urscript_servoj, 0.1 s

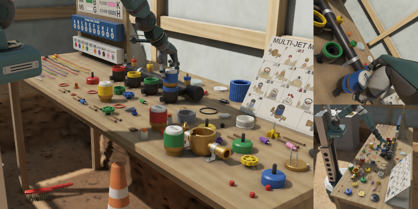R joints 15 47 98 -3 -18, 664 -159 118, 0 -20 -98, 100 -1 0, 45, tips 15 5 125, 15 88 125, 6 44 74. Torso joints 724. Base. Camera -555 -1088 504, 73 60 -32, 63 -77 1
servoj([0.2640, 0.8154, 1.7112, -0.0585, -0.3222])
rq_move(134)
set_thumb([0.015, 0.005, 0.125])
set_index([0.015, 0.088, 0.125])
set_middle([0.006, 0.044, 0.074])
set_torso([0.724])
set_base([0.000, 0.000, 0.0000])

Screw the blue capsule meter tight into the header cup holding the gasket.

servoj([0.2638, 0.8150, 1.7114, -0.0587, -0.3198])
rq_move(143)
set_thumb([0.015, 0.008, 0.125])
set_index([0.015, 0.083, 0.125])
set_base([0.000, 0.000, -0.0002])
